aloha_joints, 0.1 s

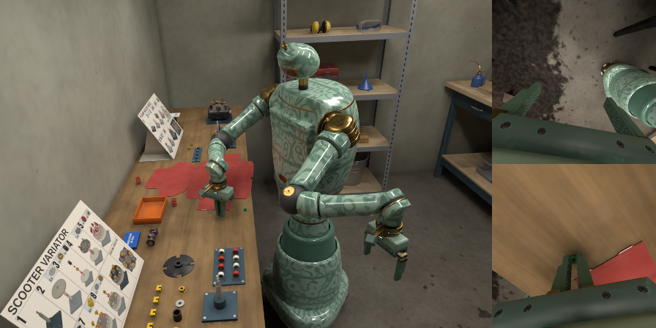R joints 64 7 -73 85 96 -119 73, 450 11 17, 1 1 -100, 60 -80 -1, 11. L joints 69 14 95 120 64 132 0, 154 573 83, 0 0 -100, 0 -100 0, 110. Torso joints 348. Base. Camera 830 1114 832, -37 -81 -46, -90 43 -4
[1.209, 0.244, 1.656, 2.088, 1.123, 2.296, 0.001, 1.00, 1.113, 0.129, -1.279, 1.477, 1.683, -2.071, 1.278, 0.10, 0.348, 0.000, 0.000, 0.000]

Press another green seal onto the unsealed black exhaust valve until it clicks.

[1.210, 0.244, 1.656, 2.090, 1.122, 2.296, 0.000, 1.00, 1.160, 0.188, -1.284, 1.577, 1.784, -2.125, 1.351, 0.00, 0.348, 0.000, 0.000, 0.000]
